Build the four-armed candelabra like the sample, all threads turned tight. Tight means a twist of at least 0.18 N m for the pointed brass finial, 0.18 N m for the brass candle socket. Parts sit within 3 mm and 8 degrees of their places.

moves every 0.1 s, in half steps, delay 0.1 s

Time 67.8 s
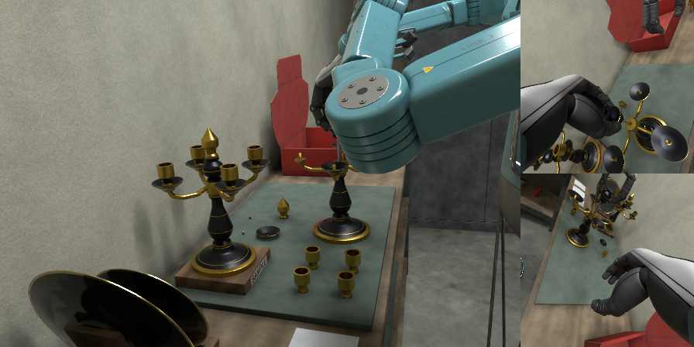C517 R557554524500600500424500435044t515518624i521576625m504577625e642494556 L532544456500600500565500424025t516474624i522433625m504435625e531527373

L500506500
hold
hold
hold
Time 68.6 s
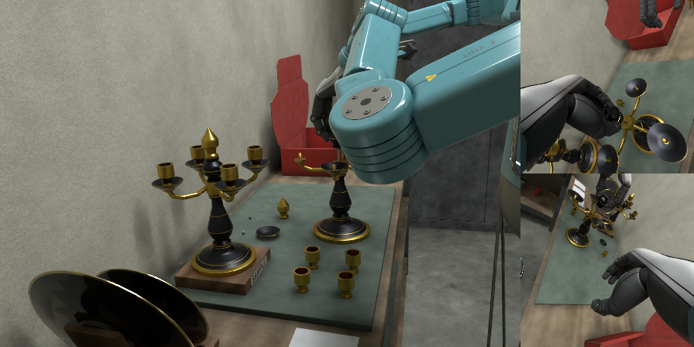C517 R557554524500600500424500435044t515518624i521576625m504577625e642494556 L532550456500600500565500424025t516474624i522433625m504435625e532530371

L500530500
L500522500
L502512499
L500504500
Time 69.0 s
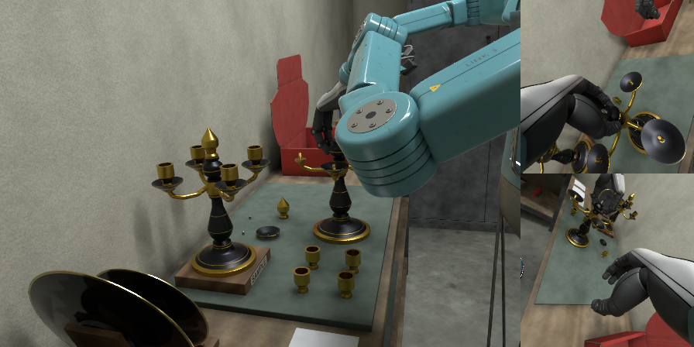C517 R557554524500600500424500435044t515518624i521576625m504577625e642494556 L532555456500600500565500424025t516474624i522433625m504435625e533533370

L500500500
hold
R497500497t500497500i500503500m500503500 Lt502486496i499511497m500503498
R485504484t500491500i500509500m500508500 Lt501495499i500504499m500501499
R471510470i500508500 Lt500501500i500499500m500499500
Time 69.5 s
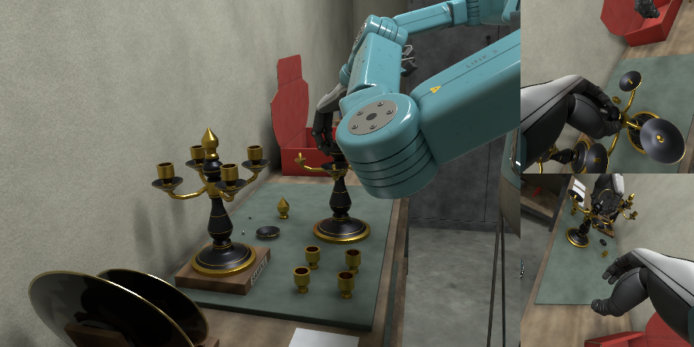C517 R556555524500600500424500435047t515516624i521578625m504578625e640494556 L532556456500600500566500424025t516474624i521433625m504435624e534533370

R454520453500498500500m500505500 L500498500500498500500t500501500i500499500
R440528439 L497496497t500501500i500498500m500498500
R433536432500496500500 L484490487500500500500t500502500i500498500m500497500
R431538428500494500500e396490476 L471482470500502500500t500505500i500495500m500493501
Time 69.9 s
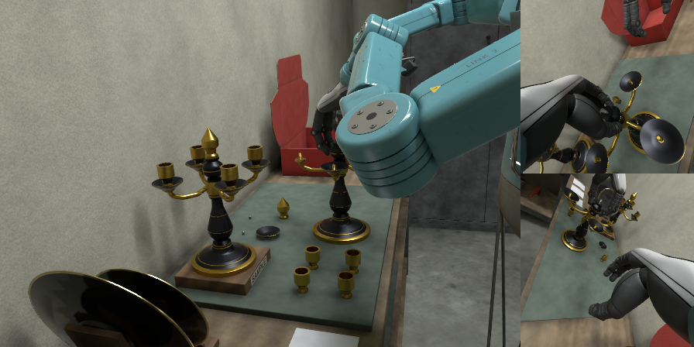C517 R546559513501600500425501434061t515509624i521584625m504585625e624492554 L532555455500600500566500425030t516476624i522430626m504433624e533533369

R431540426499494503500e395498467 L462476446t499508500i500492500m500490501
R429540427499494503500e402506463 L458474424t499506500i499494500
R429540427500494500500e403516454 L458478409500496500500e503480409
R429538427500494500500e407520448 L460482402500492500500e511476401
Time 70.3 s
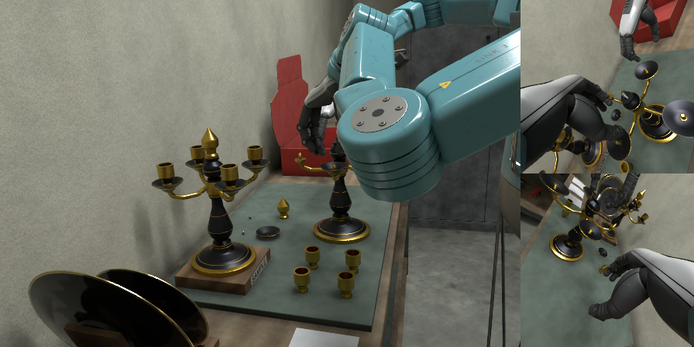C517 R531568498501600500428500430061t515509624i521585625m504585625e602493546 L524550442499600500566501425045t515483624i521423626m504423626e533529354

R431538426501494502500e413526441 L459482400499490498500
R433540427501494502500e423532440 L457480401499490498500
R431536428499494503500e427536434 L454476404500490500500
R433534427499494503500 L455476406500492500500
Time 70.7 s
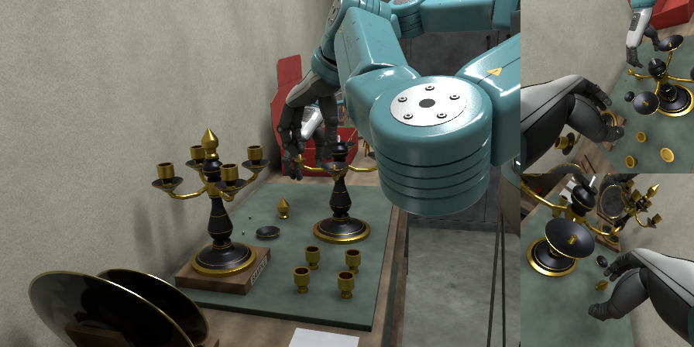C517 R516576482501600500432501427061t515509624i521585625m504585625e584499533 L515546421500600500571500429046t515484624i521423626m504423626e537524334

R439530429501494502500 L458476413500492500500
R446528437501494502500 L461478421500492500500
R453524445 L464480430498492501500
R458522452500496500500 L468482439498494501500
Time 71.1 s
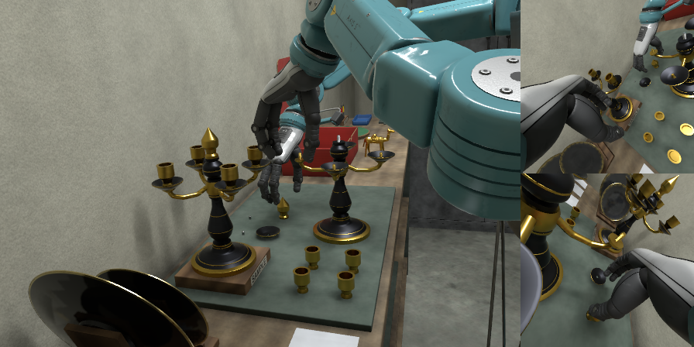C517 R503583467500600500435500424061t515509624i521585625m504585625e574508518 L506541403500600501575501434046t515484624i521423626m504423626e544518320

R465520460 L474484450499494498500
R473520468 L479488457
R481520477501498502500 L483490468500498500500
R488518485 L489494476
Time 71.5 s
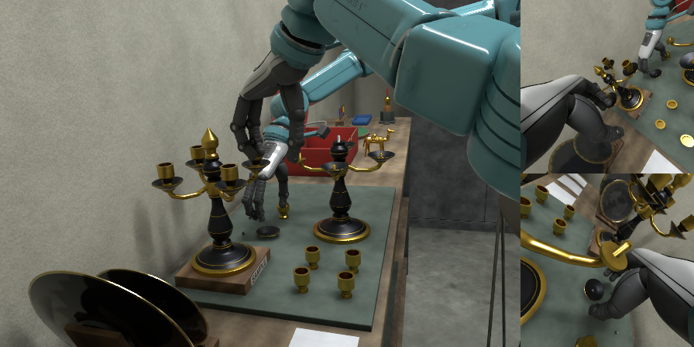C517 R496587459501600500436500423061t515509624i521585625m504585625e570515507 L500538393500600500577500436046t515484624i521423626m504423626e548515315

R493512494 L493496488
hold
hold
hold
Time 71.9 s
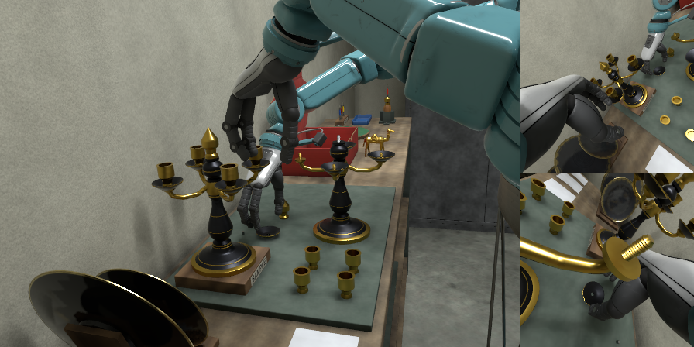C517 R495589458500600500437500422061t515509624i521585625m504585625e569516505 L499537390500600500577500437046t515484624i521423626m504423626e548514314

R500512500
R500524500
R500530500e499514487
R500526500e499512487
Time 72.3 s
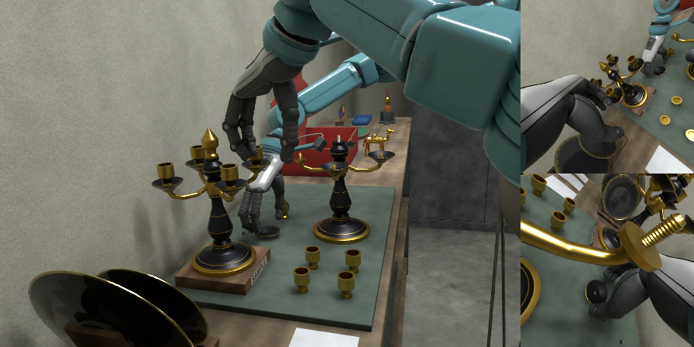C517 R495592458500600500437500423061t515509624i521585625m504585625e570518504 L499537390500600500577500437046t515484624i521423626m504423626e548514314

R499520498
R500516500
hold
R500504500
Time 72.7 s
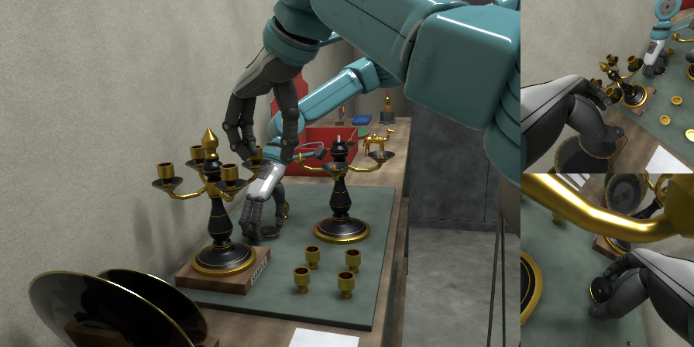C517 R495596458500600500437500423061t515509624i521585625m504585625e570521502 L499537390500600500577500437046t515484624i521423626m504423626e548514314

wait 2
Rt500507500i500495500m500495500
hold
Ri500495500
Rt500504500i500495500m500495500
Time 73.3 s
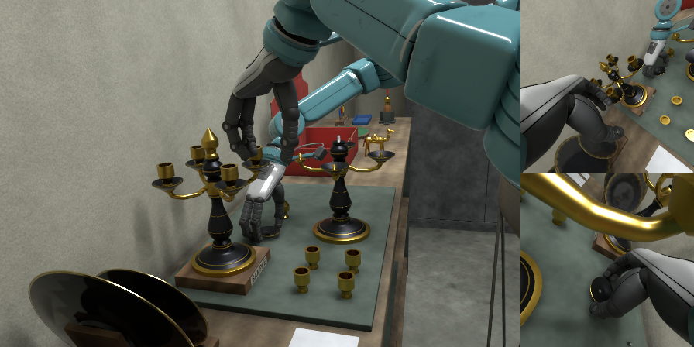C517 R495596458500600500437500423054t515513624i521581625m504583625e570521502 L499537390500600500577500437046t515484624i521423626m504423626e548514314

Rt500504500i500495500m500495500
Ri500495500m500495500
Rt500499500i500501500m500495500
Rm500495500
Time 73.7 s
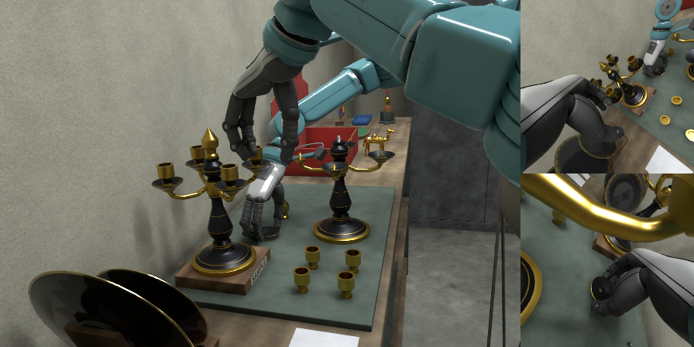C517 R495596458500600500437500423047t515516624i521578625m504578625e570521502 L499537390500600500577500437046t515484624i521423626m504423626e548514314

Rm500495500
Rm500495500
Rt500501500i500499500m500499500
Rt501506500i500496500m500499499
Rt501508500i500495500m500498499
Rm500497499
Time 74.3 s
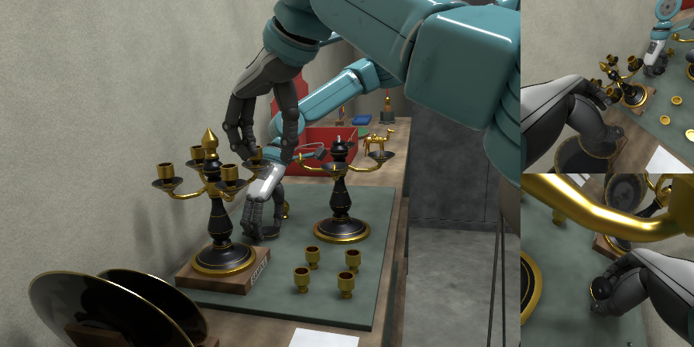C517 R495596458500600500437500423046t515516624i521578625m504576625e570521502 L499537390500600500577500437046t515484624i521423626m504423626e548514314

R501500502i500495499m500496499
R500500500500500500500t500506499
R500488500
R500466500
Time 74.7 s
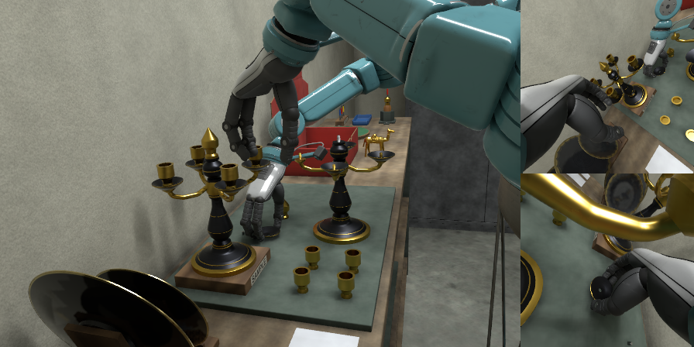C517 R495596458500600500437500423044t515516624i521576625m504575625e570520502 L499537390500600500577500437046t515484624i521423626m504423626e548514314

R500438500
R500414500
R503398501e500426532
R509390501e504418533
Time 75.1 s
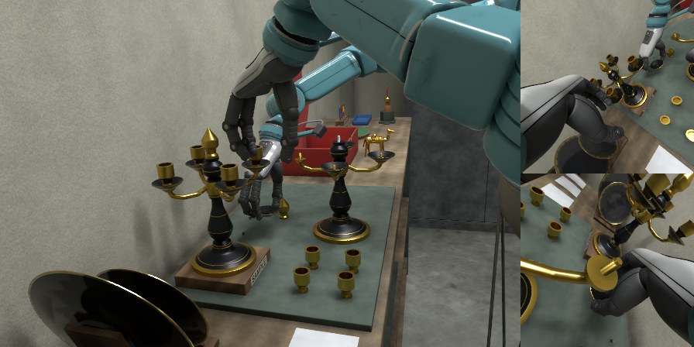C517 R495579458499600500437500423044t515516624i521576625m504575625e569508509 L499537390500600500577500437046t515484624i521423626m504423626e548514314

R518394502e508422533
R529404504e516428537
R536418505e521436537
R541430506e524444536
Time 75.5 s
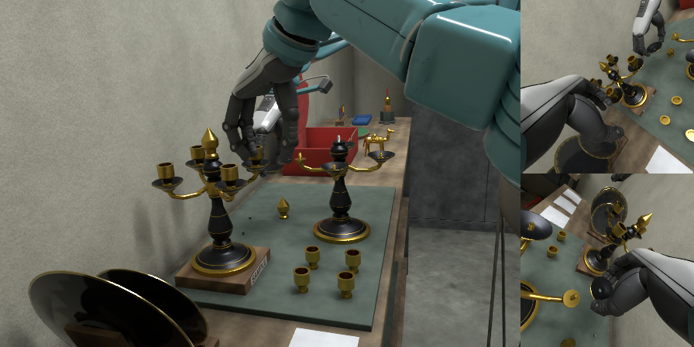C517 R501558459499600500437500423044t515516624i521576625m504575625e573492517 L499537390500600500577500437046t515484624i521423626m504423626e548514314

R541446506e522456530
R538458505e523462526 L500500500
R534470504
R527476503
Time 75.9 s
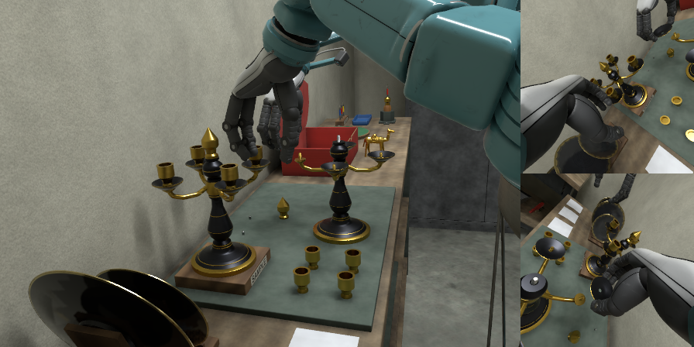C517 R509548460499600500437500423044t515516624i521576625m504575625e578484523 L499537390500600500577500437046t515484624i521423626m504423626e548514314

R518486502
hold
hold
hold
R508510503
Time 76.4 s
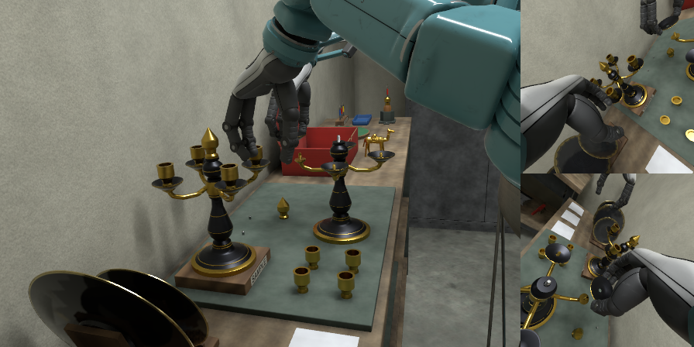C517 R511547460500600500437500423044t515516624i521576625m504575625e579482524 L499537390500600500577500437046t515484624i521423626m504423626e548514314

R516520507
R516524507
R510524505
R505520502
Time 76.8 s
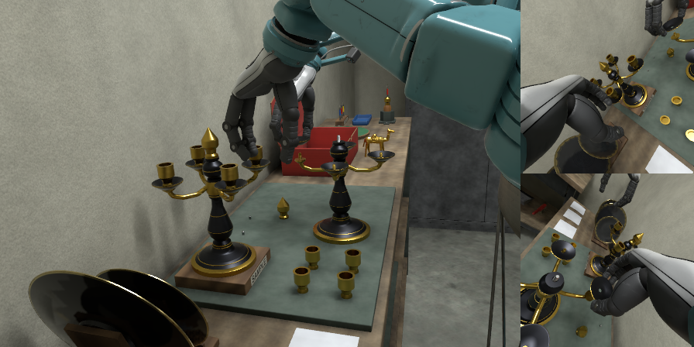C517 R514551461500600500437500423044t515516624i521576625m504575625e580484526 L499537390500600500577500437046t515484624i521423626m504423626e548514314

R503514501t500507499m501498500
hold
hold
hold
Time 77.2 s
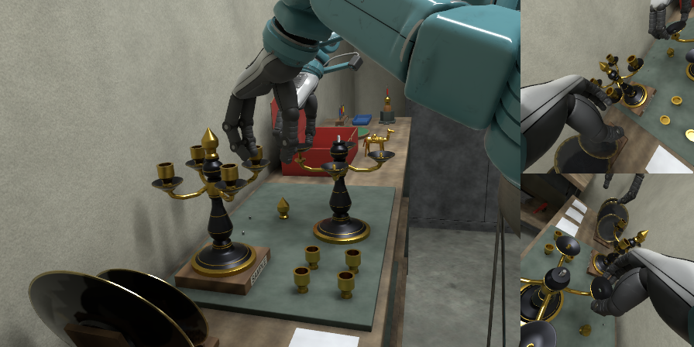C517 R514553461500600500437500423044t515517624i522577625m504575625e580484526 L499537390500600500577500437046t515484624i521423626m504423626e548514314

R500502500
R500504500
R500504500
R500504500
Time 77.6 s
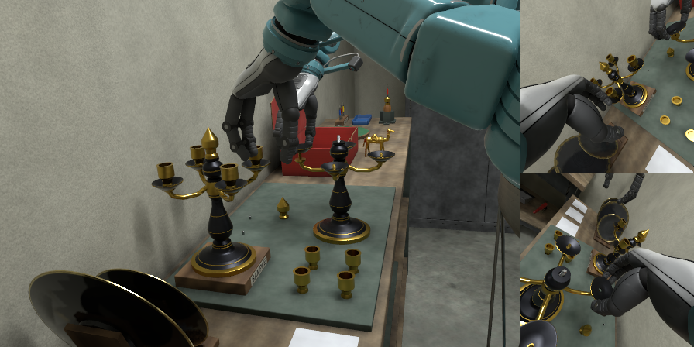C517 R514554461500600500437500423044t515517624i522577625m504575625e580485526 L499537390500600500577500437046t515484624i521423626m504423626e548514314

hold
R500502500
R500502500
R500504500
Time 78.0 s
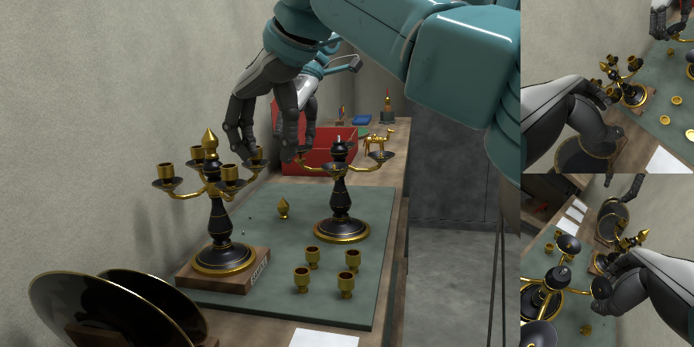C517 R514554461500600500437500423044t515517624i522577625m504575625e580485526 L499537390500600500577500437046t515484624i521423626m504423626e548514314

R500504500
R500506500
R500506500
R500508500
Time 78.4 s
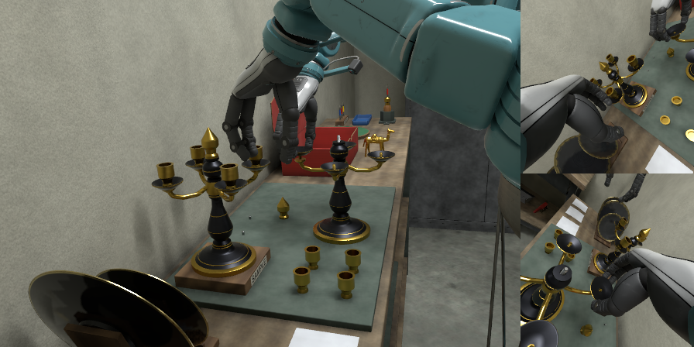C517 R514555461500600500437500423044t515517624i522577625m504575625e580486526 L499537390500600500577500437046t515484624i521423626m504423626e548514314

R500508500
R500508500
R500506500
R500504500
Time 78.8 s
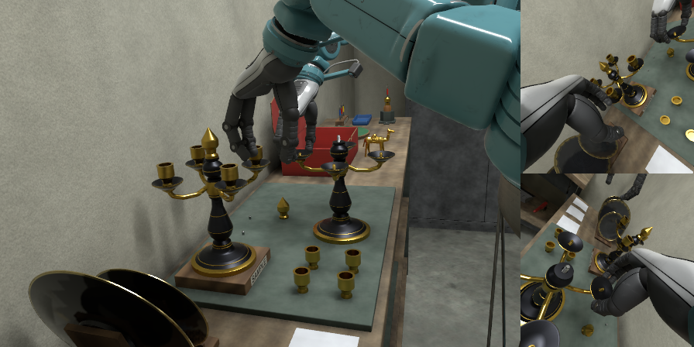C517 R514557461500600500437500423044t515517624i522577625m504575625e580487526 L499537390500600500577500437046t515484624i521423626m504423626e548514314

hold
hold
hold
Rt500503500i500498500m500498500
Rt501500500i500499500m500499500
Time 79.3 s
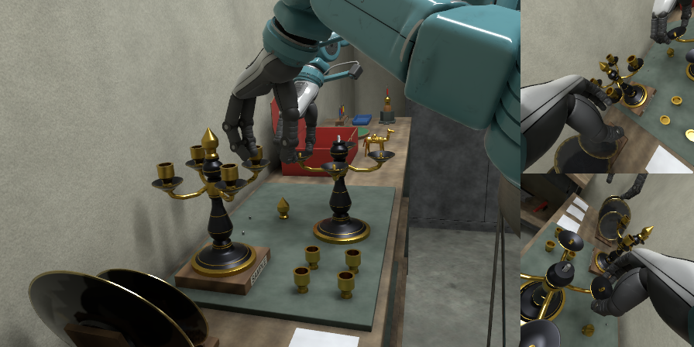C517 R514557461500600500437500423045t515517624i522577625m504576625e580487526 L499537390500600500577500437046t515484624i521423626m504423626e548514314

R500500500500498500500t500499500i500501500m500501500
R500498500t500499500i500502500m500502500
R496492506t500498500i500503500m500503500
R491490514t500497500i500503500m500503500
